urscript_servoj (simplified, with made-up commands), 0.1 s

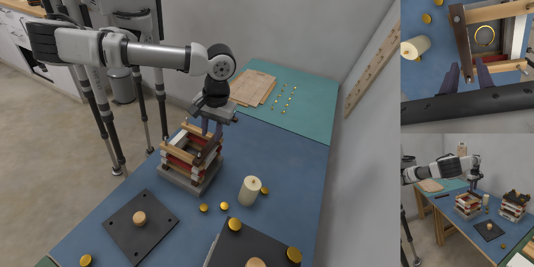R joints 60 107 -88 111 -73 86 119, 696 -19 201, 1 0 -100, -93 -38 -1, 31. Torso joints 653. Base. Camera 985 -347 613, -52 51 -69, 66 75 6
servoj([1.0431, 1.8689, -1.5307, 1.9424, -1.2811, 1.4934, 2.0809])
rq_move(184)
set_torso([0.653])
set_base([0.000, 0.000, 0.0000])

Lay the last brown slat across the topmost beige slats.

servoj([1.0073, 1.8929, -1.4764, 2.0167, -1.2421, 1.5085, 2.0443])
